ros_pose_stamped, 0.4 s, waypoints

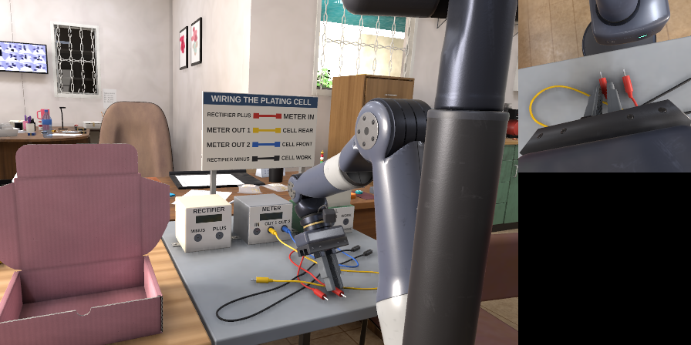R 378 -57 18, -51 -8 -86, -14 99 -1, 12. Base. Camera -258 402 396, 90 -39 -18, -39 -92 3
pose: {position: {x: 0.3777, y: -0.0567, z: 0.0182}, orientation: {x: 0.066, y: -0.962, z: 0.023, w: 0.266}}
gripper: {position: 0.0115}
base: {forward: 0.0000, left: 0.0000, turn_left: 0.000}

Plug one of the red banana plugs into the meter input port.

pose: {position: {x: 0.3784, y: -0.0563, z: 0.0360}, orientation: {x: 0.070, y: -0.962, z: 0.025, w: 0.264}}
gripper: {position: 0.0000}
